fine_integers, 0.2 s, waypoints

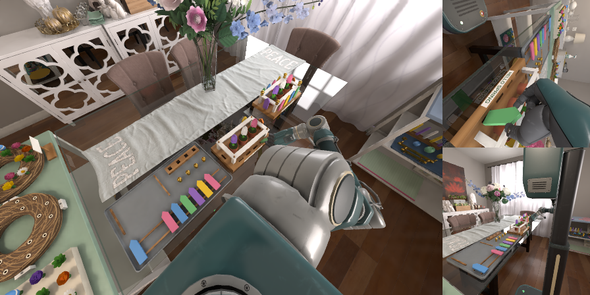R 202 -526 109, 68 -19 -71, 10 98 -17, 18, tips 15 24 124, 15 69 126, 6 44 65, -10 43 58, -21 41 53. Base. Head -46 60. Camera 95 -53 755, 35 -35 -87, -72 -69 0
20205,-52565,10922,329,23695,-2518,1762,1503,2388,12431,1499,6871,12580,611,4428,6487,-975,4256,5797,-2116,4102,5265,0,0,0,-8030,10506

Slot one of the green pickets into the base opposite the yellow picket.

21291,-52488,11341,416,25114,-2585,268,1519,3067,12316,1579,6152,12448,610,4435,6510,-982,4261,5793,-2079,4101,5275,4,-4,2,-8027,10506
